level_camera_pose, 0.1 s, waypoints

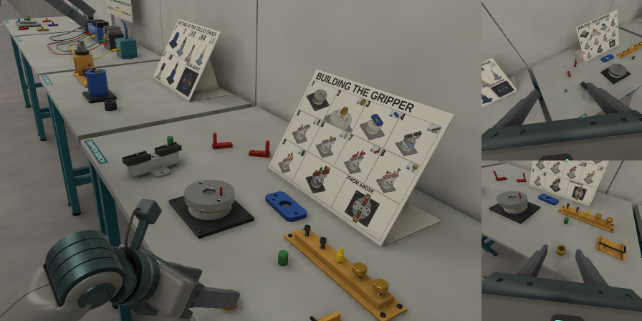R -46 487 541, 50 63 60, 77 0 -64, 72. L -417 159 1227, 74 66 14, 15 4 -99, 128. Base. Camera 1353, 0 43 90, 100 0 0
R489622385550563560577500436072 L396540557574566514515504401128 B500500500

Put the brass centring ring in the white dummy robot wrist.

R489623386
